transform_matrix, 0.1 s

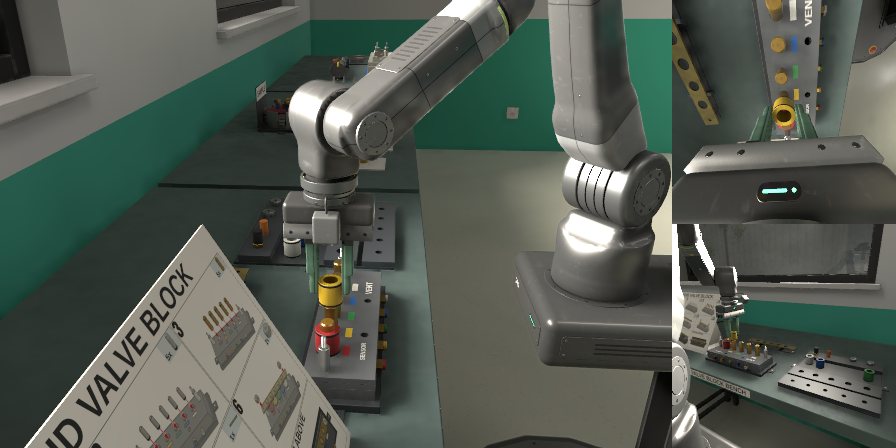R 487 231 941, 0 0 -100, -100 1 0, 31. Base. Camera 413 902 1316, 9 -91 -40, -100 -9 -1
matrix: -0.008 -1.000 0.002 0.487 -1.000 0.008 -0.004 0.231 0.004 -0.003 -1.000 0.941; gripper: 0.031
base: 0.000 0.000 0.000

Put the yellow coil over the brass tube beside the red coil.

matrix: -0.008 -1.000 0.002 0.488 -1.000 0.008 -0.002 0.231 0.002 -0.002 -1.000 0.928; gripper: 0.021
